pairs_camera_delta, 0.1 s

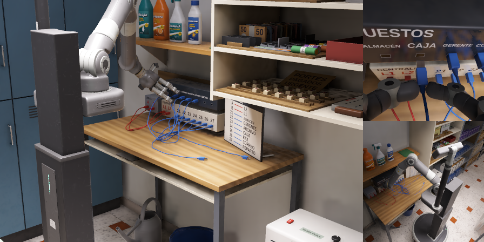R -93 -141 2585, 64 59 50, 54 12 -83, 7, tips 0 -17 158, 30 95 176, 0 13 161, -30 95 177. Camera 1544, 0 -96 -27

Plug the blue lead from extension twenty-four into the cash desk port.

position x=+2 y=-1 z=+0 rotation rx=+0.3 ry=-0.1 rz=+0.0 grip=-7 thumb thumb_x=+0 thumb_y=+9 thumb_z=-5 index index_x=+0 index_y=+0 index_z=+0 middle middle_x=+0 middle_y=-15 middle_z=-9 ring ring_x=+0 ring_y=-1 ring_z=+0
